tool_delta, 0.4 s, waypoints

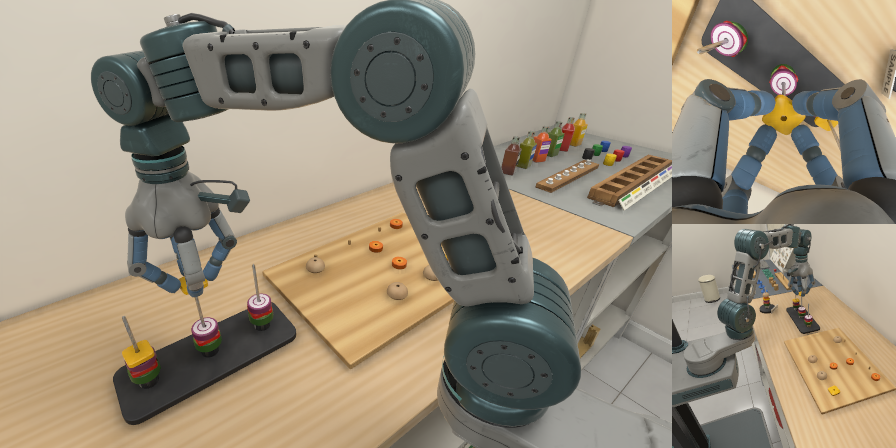R -210 346 428, 0 100 0, -86 0 -50, 30, tips 0 -25 156, 24 0 156, 0 24 155, -24 0 156. Base. Camera 516, 0 52 86, 100 1 0

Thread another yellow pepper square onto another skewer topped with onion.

R500500529500500502486t500507497i488500495m500489496r511500496 B500500500
